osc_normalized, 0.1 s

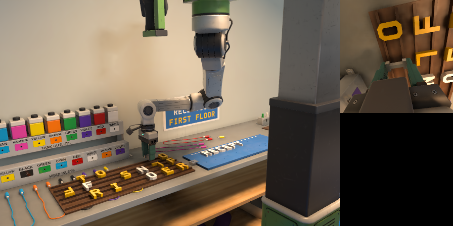R 595 144 898, 0 0 -100, -100 -3 0, 49. Base. Camera -553 778 1406, 81 -54 -23, -56 -83 -2

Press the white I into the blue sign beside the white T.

[-0.008, -0.086, 0.082, 0.000, 0.000, 0.000, 0.18, 0.000, 0.000, 0.000]
